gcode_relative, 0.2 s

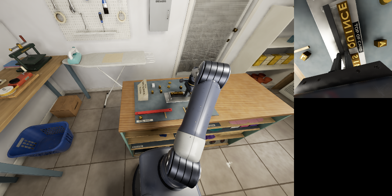R 553 -253 42, 0 5 -100, 100 -2 0, 13. Base. Head -6 49. Camera 19 144 655, 66 -7 -75, -11 -99 0

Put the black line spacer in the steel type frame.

G91 G1 X-0.3 Y-2.1 Z-4.2 A-0.8 B-0.3 C0.0 S0.1
